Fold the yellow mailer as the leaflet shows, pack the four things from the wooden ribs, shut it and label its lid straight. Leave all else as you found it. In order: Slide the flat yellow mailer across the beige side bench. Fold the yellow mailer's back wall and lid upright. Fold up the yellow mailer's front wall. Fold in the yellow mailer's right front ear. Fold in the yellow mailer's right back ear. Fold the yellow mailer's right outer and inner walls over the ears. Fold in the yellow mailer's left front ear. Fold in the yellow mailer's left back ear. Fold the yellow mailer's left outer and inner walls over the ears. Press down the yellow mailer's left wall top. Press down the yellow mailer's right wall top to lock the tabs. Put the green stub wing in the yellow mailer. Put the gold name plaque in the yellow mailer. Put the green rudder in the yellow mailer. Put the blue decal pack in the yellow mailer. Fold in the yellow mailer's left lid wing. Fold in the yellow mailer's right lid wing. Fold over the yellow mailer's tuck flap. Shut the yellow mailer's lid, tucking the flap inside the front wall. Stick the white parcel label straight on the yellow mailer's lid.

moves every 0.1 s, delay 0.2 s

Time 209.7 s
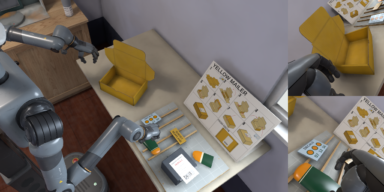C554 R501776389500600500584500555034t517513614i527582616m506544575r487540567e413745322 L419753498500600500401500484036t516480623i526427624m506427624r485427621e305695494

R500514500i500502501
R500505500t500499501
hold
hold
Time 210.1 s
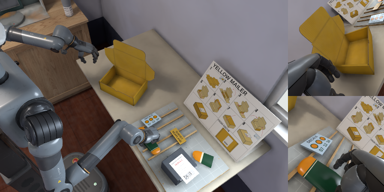C554 R501783389500600500584500555046t517504623i527589624m506544575r487540567e411745322 L419753498500600500401500484036t516480623i526427624m506427624r485427621e305695494

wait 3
R501499500
hold
hold
R500503499t500501499i500498498
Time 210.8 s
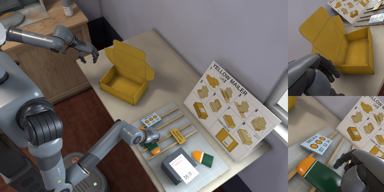C554 R502783389500600500584500555047t517503623i527589624m506544575r487540567e411745322 L419753498500600500401500484036t516480623i526427624m506427624r485427621e305695494

R500506499t500504493i500495493
R500507500t500505493i500495493
R500506500t500504493i500496493
Rt500505493i500496493
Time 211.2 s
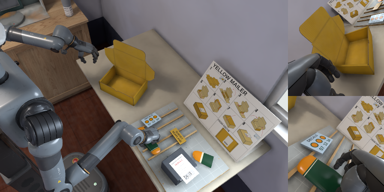C554 R502785389500600500584500555042t517506620i527585620m506544575r487540567e411745322 L419752498500600500401500484036t516480623i526427624m506427624r485427621e305695494

Rt500505493i500495493
Rt500504497i500499499
R500500500t500502503i500497503m500500499r500500499
Rt500504504i499494503m500500497r500500497
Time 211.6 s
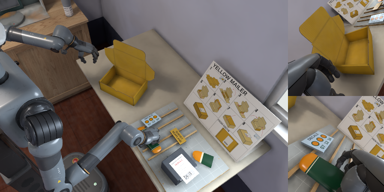C554 R502786389500600500584500555035t517511611i527581611m506544575r487540567e411745322 L419753498500600500401500484036t516480623i526427624m506427624r485427621e305695494

Rt500506502i499491500
Rt501507500m500500497r500500497
Rt501508499m500500497r500500497
R500499500m500500497r500500497
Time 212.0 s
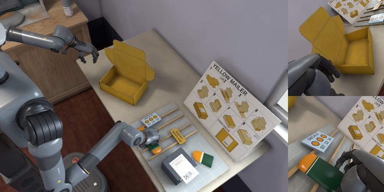C554 R502786389500600500584500555035t516511615i527580615m506544573r487540564e411745322 L419753498500600500401500484036t516480623i526427624m506427624r485427621e305695494

R500494500m500500497r500500497
R500489500m500500497r500500497
R500484500
R500479500m500500497r500501497
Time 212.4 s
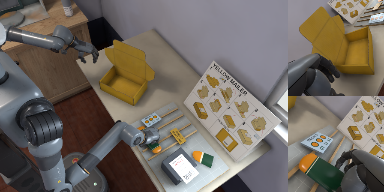C554 R502784389500600500584500555034t516512614i527580615m506544569r487540561e411745322 L419753498500600500401500484036t516480623i526427624m506427624r485427621e305695494

R500471500
R500463500m500500497
R499455500r500501499
R499454500
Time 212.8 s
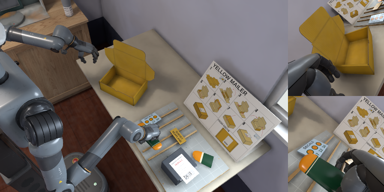C554 R502774389500600500584500555034t516512614i527580615m506544566r487541557e413745322 L419753498500600500401500484036t516480623i526427624m506427624r485427621e305695494

R500470500
R500490500
hold
Rt500502499i500498499m500501499r500501500
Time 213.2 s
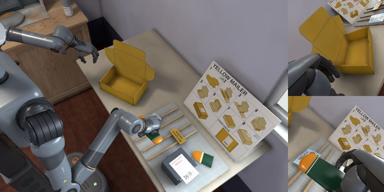C554 R502758389500600500584500555030t517514614i527577614m506544564r487542557e419745322 L419753498500600500401500484036t516480623i526427624m506427624r485427621e305695494

hold
R499500510500498500500t500497494i501504495m500499511r500498510
R495499531500493500500i500503496
R492499548500489500500t500498496i500502497
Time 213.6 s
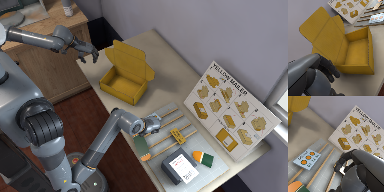C554 R502759389500600500584500555024t517518613i526573613m506545563r486543557e419745322 L419753498500600500401500484036t516480623i526427624m506427624r485427621e305695494

R492499554500488500500t500502498i500495499m500501503
R492499551500489500500t500505500
R494499530500493500500t500505500i500495500
Rt500504500i500495500
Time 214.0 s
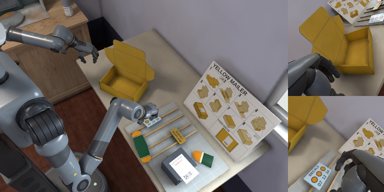C554 R499758410500600500574500567025t517517608i526574609m506544575r487540566e428746330 L419753498500600500401500484036t516480623i526427624m506427624r485427621e305695494

Rt500503500i500495501
R500500499500500500500i500495500
Rt500502500i500495500
R500500501t500503500i500495500
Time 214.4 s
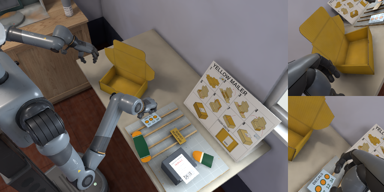C554 R498758415500600500571500570017t518522608i526567609m506544575r487540567e431747333 L419752498500600500401500484036t516480623i526427624m506427624r485427621e305695494

Rt500504500i500495500
Rt500504500i500495500
Rt500504500i500495500
Rt500504500i500495500
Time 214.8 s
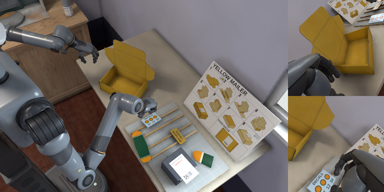C554 R498758415500600499571501571010t518526608i525561609m506544575r487540567e432747334 L419753498500600500401500484036t516480623i526427624m506427624r485427621e305695494

Rt500504500i500495500
Rt500504500i500495500
Rt500504500i500495500
Rt500504500i500496500
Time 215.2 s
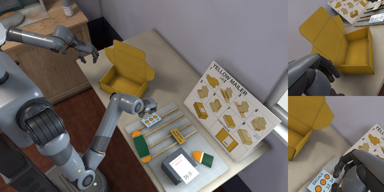C554 R498758415500600499571501571003t518530608i525555609m506544575r487540567e431747334 L419753498500600500401500484036t516480623i526427624m506427624r485427621e305695494

Rt500505500
hold
Rt499499504i500505506m500500504
Rt499486512i502523516m500503520
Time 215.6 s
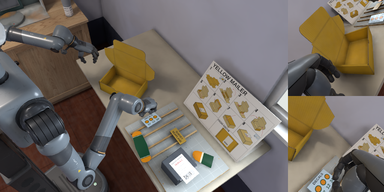C554 R498758415500600499571500571000t518535608i524551609m506544575r487540567e431747334 L419753498500600500401500484036t516480623i526427624m506427624r485427621e305695494

Rt499467515i504542516m500524541
Rt500458510i504545508m500555544
Rt501468503i503531499m500553529
Rt501480498m500537509
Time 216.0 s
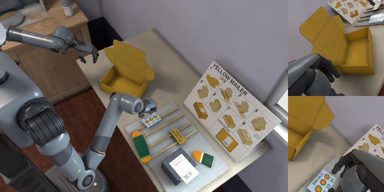C554 R498758415500600499571501571036t516515622i527582627m506554607r487540567e431747334 L419753498500600500401500484036t516480623i526427624m506427624r485427621e305695494

Ri501507498m500517500
Rm500509499
R500500498t500505501i500497500m500499499
R498504482500506500500t500510501i499489501m500494499
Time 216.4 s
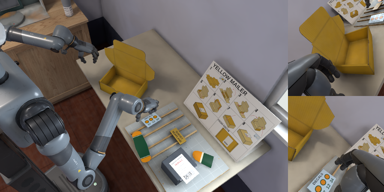C554 R498758415500600499571500571096t517488622i529605624m506603625r487540567e431747334 L419753498500600500401500484036t516480623i526427624m506427624r485427621e305695494

R495508461500513500500t499507501i499494501m500499500
R493510449501517500500t499508501i500497501m500499501r500500499
R492511446501517500500t500502500i500498500m500495500r500500501
R493511447500517500500t500504500i500497500m500496500r500499500
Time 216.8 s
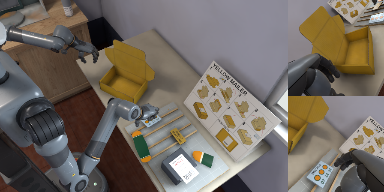C554 R496760404500600500579500561087t517496623i528598625m506601624r487540567e425747329 L419753498500600500401500484036t516480623i526427624m506427624r485427621e305695494

R494511450499517500500t500506501i500496500m500496500r500500498
R496507467499511500500t500499500i500499500m500498500r500501500
R498503487r500500501
R500501498500501500500
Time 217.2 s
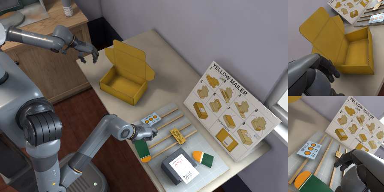C554 R493765382500600500592500539077t517502624i528595625m506597625r487540565e406743319 L419752498500600500401500484036t516480623i526427624m506427624r485427621e305695494

hold
R500501501
R498512504
R496527508
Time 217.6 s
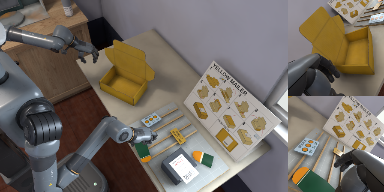C554 R493765380500600501593500538080t517499624i528594625m506596624r487540567e403743318 L419753498500600500401500484036t516480623i526427624m506427624r485427621e305695494

R495532509e495498498
R497529507e498497495
R499525502
R499522500e500498495
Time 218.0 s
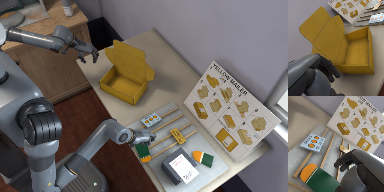C554 R491776384500600500593500538080t517499624i528595625m506596624r487540567e401742319 L419753498500600500401500484036t516480623i526427624m506427624r485427621e305695494

R500514500e503498494
hold
hold
hold
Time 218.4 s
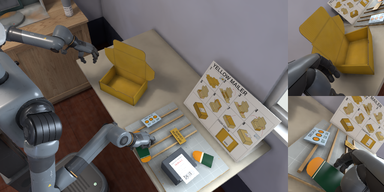C554 R491784384500600500593500538080t517499624i528595625m506596624r487540567e401741316 L419752498500600500401500484036t516480623i526427624m506427624r485427621e305695494

Rt500504500i500496500m500495500
Rt500505500
Ri500496500m500495500
Rt500504500i500496500m500495500
Rt500504500i500496500m500495500
Rt500504500i500496500m500495500
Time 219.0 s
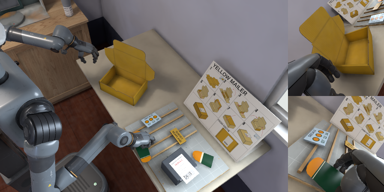C554 R491784384500600500593500538071t517503624i528591625m506591624r487540567e401741316 L419753498500600500401500484036t516480623i526427624m506427624r485427621e305695494

Rt500504500i500496500m500495500
Rt500504500i500496500m500495500
Rt500504500i500496500m500495500
Rt500504500i500496500m500495500
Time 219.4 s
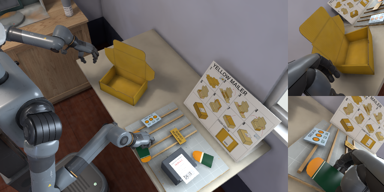C554 R491784384500600500593500538062t517507624i527586625m506585624r487540567e401741316 L419753498500600500401500484036t516480623i526427624m506427624r485427621e305695494

Rt500504500i500495500m500495500
Rt500504500i500495500m500495500
Rt500504500i500495500m500495500
Rt500499500i500495500m500498500
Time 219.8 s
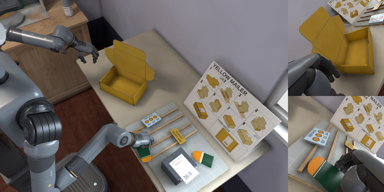C554 R491784384500600500593500538052t517511624i527581625m506579624r487540567e401741316 L419753498500600500401500484036t516480623i526427624m506427624r485427621e305695494

Rt500504500i500498500r500500499
Rt500511499i500497499m500497499r500500497
Rt501518498i500495499m500494498
Ri500494499r500500497
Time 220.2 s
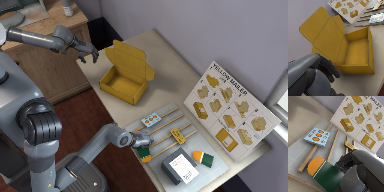C554 R491784384500600500593500538048t517511624i526577625m506576625r487540567e401741316 L419753498500600500401500484036t516480623i526427624m506427624r485427621e305695494

Rt502515498i499490499m500492499r500500497
Ri499488499r500500497
Rr500500497
Rt502515498m500496499r500500497
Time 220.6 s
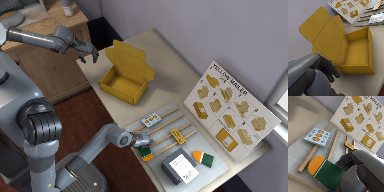C554 R491784384500600500593500538040t516518623i526577624m506572623r487540563e401741316 L419753498500600500401500484036t516480623i526427624m506427624r485427621e305695494

hold
Rm500497499r500501497
hold
hold
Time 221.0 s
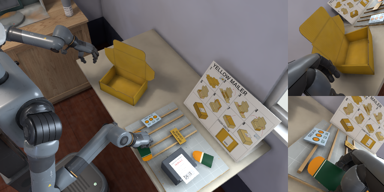C554 R491784384500600500593500538039t516517624i526576624m506570624r487540560e401741316 L419753498500600500401500484036t516480623i526427624m506427624r485427621e305695494

R499495500t502516497r500501499
R499490500
R500487500
R500486500r500501499
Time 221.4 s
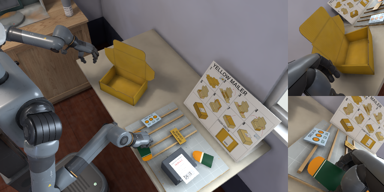C554 R491783384500600500593500538039t516517624i526576624m506569623r487541557e401741316 L419753498500600500401500484036t516480623i526427624m506427624r485427621e305695494

R500482500
R500478500
R500474500
R500472499
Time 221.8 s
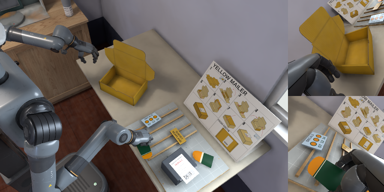C554 R491776384500600501593500538039t516517623i526576624m506569623r486542556e402741316 L419753498500600500401500484036t516480623i526427624m506427624r485427621e305695494

R500481499
hold
hold
hold
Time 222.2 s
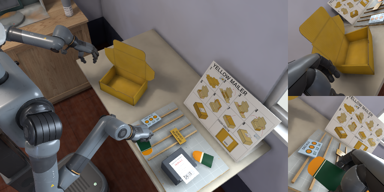C554 R491766384500600501593500538039t516517623i526576624m506569623r486543556e405742316 L419753498500600500401500484036t516480623i526427624m506427624r485427621e305695494

R503493516500497500500
R506485532500494500500
R507483538499493500500
R506486538500492500500
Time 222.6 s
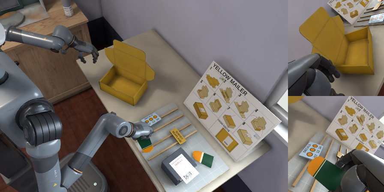C554 R492764388500600501591500540039t516517623i526576624m506569623r486543556e407743317 L419752498500600500401500484036t516480623i526427624m506427624r485427621e305695494

R503488539500492500500
R500490540500492500500
R498493541501492500500
R497496543501491500500
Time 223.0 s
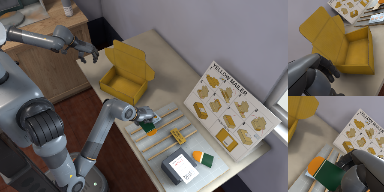C554 R494758405500600500586500551039t516517623i526576624m506569623r486543556e422747327 L419753498500600500401500484036t516480623i526427624m506427624r485427621e305695494

R497497543500491500500
R496497543500491500500
R495497543501492500500
R494497542501492500500
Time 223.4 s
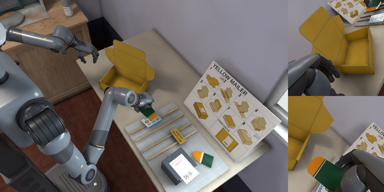C554 R493756424500600499579500562039t516517623i526576624m506569623r486543556e432748339 L419753498500600500401500484036t516480623i526427624m506427624r485427621e305695494

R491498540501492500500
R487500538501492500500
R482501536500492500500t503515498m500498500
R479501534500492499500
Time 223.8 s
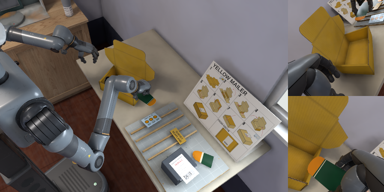C554 R490756442500600500570500571039t516517623i526576624m506569623r486543556e439747351 L419753498500600500401500484036t516480623i526427624m506427624r485427621e305695494

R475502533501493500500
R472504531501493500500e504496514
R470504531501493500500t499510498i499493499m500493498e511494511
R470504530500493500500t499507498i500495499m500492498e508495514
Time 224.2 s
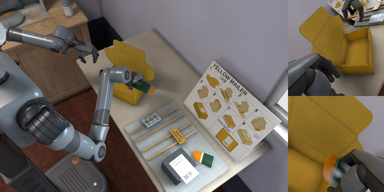C554 R482756456500600500563500578026t518526623i526569624m506568624r486543556e441746360 L419753498500600500401500484036t516480623i526427624m506427624r485427621e305695494

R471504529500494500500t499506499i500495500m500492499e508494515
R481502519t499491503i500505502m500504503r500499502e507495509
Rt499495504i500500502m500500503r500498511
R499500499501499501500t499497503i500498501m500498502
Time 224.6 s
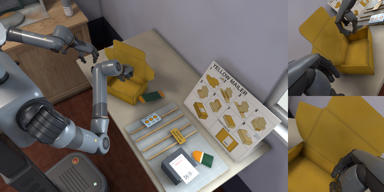C554 R468758470500600500554500584007t518537620i525562623m506560622r486543556e445743366 L419753498500600500401500484036t516480623i526427624m506427624r485427621e305695494

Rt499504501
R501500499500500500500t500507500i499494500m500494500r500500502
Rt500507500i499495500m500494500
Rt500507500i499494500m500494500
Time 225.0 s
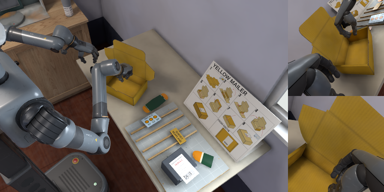C554 R468758470500600500553500585011t517533624i525561625m506559625r487540567e445743366 L419752498500600500401500484036t516480623i526427624m506427624r485427621e305695494

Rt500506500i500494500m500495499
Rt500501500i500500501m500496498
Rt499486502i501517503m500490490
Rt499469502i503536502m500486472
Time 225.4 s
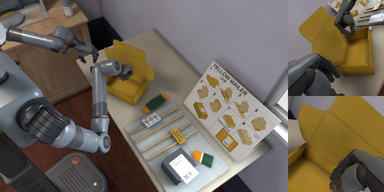C554 R468759471500600500554500584000t517540624i524554625m506552625r487540567e445743366 L419753498500600500401500484036t516480623i526427624m506427624r485427621e305695494

Rt501461500i504541499m500491459
Rt501463497m500499465
Rt501474496i502519496m500504481
Rt500484496
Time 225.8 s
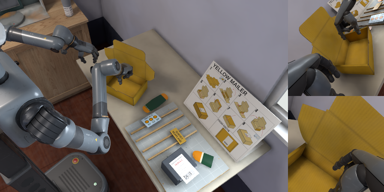C554 R468759471500600500554500584040t517509626i528592627m506539589r487540567e445743366 L419753498500600500401500484036t516480623i526427624m506427624r485427621e305695494

Rm500502497
Rm500502497
R505498496500496500500t500510501i499491501
R513496488500488500500i499489501
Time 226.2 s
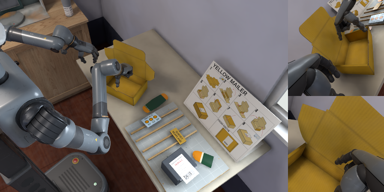C554 R468759471500600500554500584068t517489622i529605624m506542577r487540567e445743366 L419753498500600500401500484036t516480623i526427624m506427624r485427621e305695494

R519494482500483500500t500510501i499489500
R521493481500482500500t500507501i500496500
R520493481500482500500t500504500i500498500
R520494483500482500500t500507501i500495501m500500499
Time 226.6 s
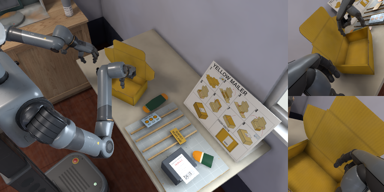C554 R474757465500600500537500593053t517499623i528593625m506544575r487540567e450742361 L419753498500600500401500484036t516480623i526427624m506427624r485427621e305695494

R521496484499482500500t500502500i500498500m500500499
R522498485499482500500t500504500i500497500
R523500487500482501500t500509500i500492500m500500498r500500498
R523501488500482501500t499499499i500500499m500500501r500500501
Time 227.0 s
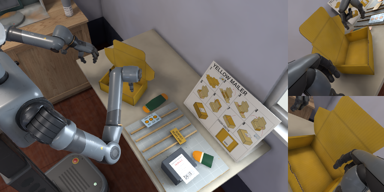C554 R483755458501600500510500599046t517504624i527589625m506544574r487540567e457738354 L419753498500600500401500484036t516480623i526427624m506427624r485427621e305695494

R523502489500482500500r500500501
R523504489500482500500t500494499r500500501
R524505491500482500500
R525507492500482500500
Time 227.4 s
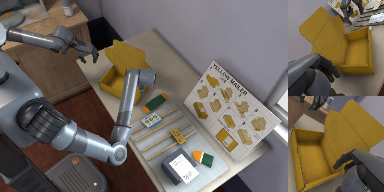C554 R493756452500600500483500598045t517505623i527588624m506544575r487540567e464732351 L419753498500600500401500484036t516480623i526427624m506427624r485427621e305695494

R525509495500482500500
R525512499500482500500
R526516504500482500500
R526519507499482499500
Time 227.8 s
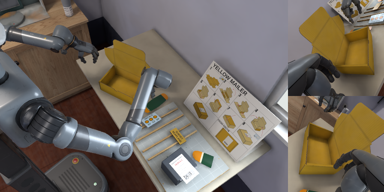C554 R503759449500600500456500590047t517503623i527589624m506544575r487540567e470726354 L419752498500600500401500484036t516480623i526427624m506427624r485427621e305695494

R520515506500486499500
R509507503500493500500
hold
hold
